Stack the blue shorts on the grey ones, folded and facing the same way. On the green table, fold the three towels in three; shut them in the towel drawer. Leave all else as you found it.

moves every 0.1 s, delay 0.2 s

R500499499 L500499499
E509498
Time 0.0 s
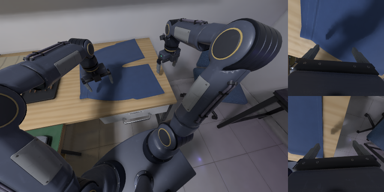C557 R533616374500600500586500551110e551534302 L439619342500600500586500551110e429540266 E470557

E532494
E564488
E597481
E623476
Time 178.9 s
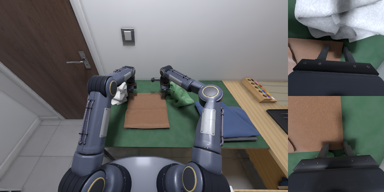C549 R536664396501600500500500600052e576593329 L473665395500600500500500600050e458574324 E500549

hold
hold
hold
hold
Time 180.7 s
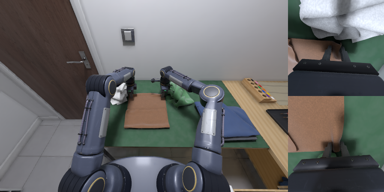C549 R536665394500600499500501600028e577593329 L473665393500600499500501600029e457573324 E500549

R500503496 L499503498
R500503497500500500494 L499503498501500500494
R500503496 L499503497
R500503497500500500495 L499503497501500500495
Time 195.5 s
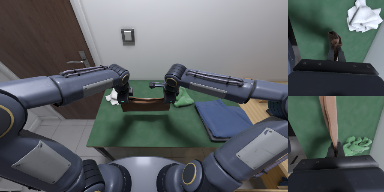C549 R529618345500597524500476597009e592550285 L474618345500597524500476597010e437533268 E500549

hold
R500500499
hold
hold
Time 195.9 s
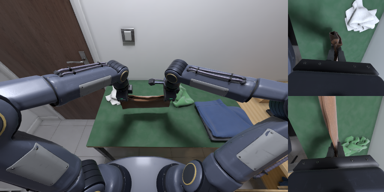C549 R529616345500597525500475597009e591549284 L474616345500597525500475597010e436533267 E500549

hold
hold
L499499499
hold
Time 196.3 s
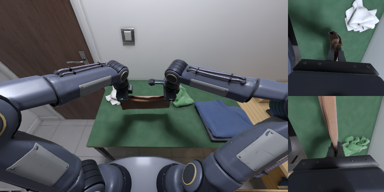C549 R529616345500597525500475597009e591549284 L474616345500597525500475597010e436533267 E500549

hold
hold
hold
B500500499
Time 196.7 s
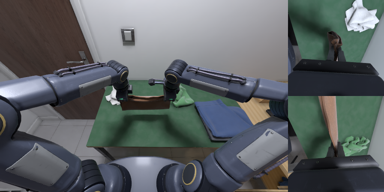C549 R529616345500597525500475597009e591549284 L474616345500597525500475597010e436533267 E500549

B499499495
B499498488
B498497480
B497497474
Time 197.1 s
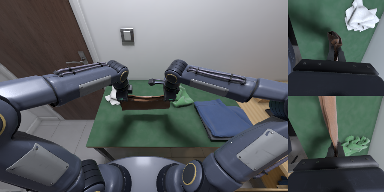C549 R529616345500597525500475597009e591549285 L474616345500597525500475597010e436533266 E500549

R501499499501500500500 B496496468
B495495461
B495494455
B494493449
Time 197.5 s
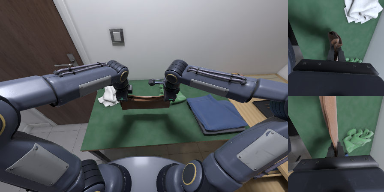C549 R529616345500597525500475597009e590548285 L474616345500597525499475597010e435533266 E500549

B493492444
B492491439
B492491434
B492491430
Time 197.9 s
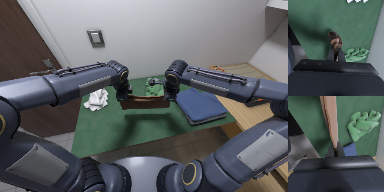C549 R529616345500597525500475597009e589548286 L474616345500597525499475597010e435533265 E500549

B491490425
B490490424
B490489419
B490489418
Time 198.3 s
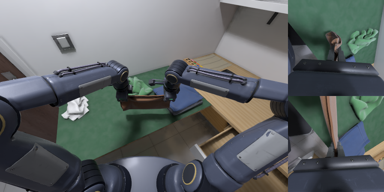C549 R529616345500597526500474597009e589548287 L474616345500597525499475597009e434533265 E500549

B490489415
B489489416
B489488413
B490489415
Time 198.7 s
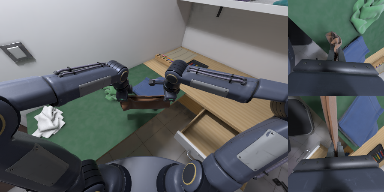C549 R529616345500597526500474597009e589548287 L474616345500597525499475597009e434533265 E500549

B490489415
B489489416
B489489418
B490489419
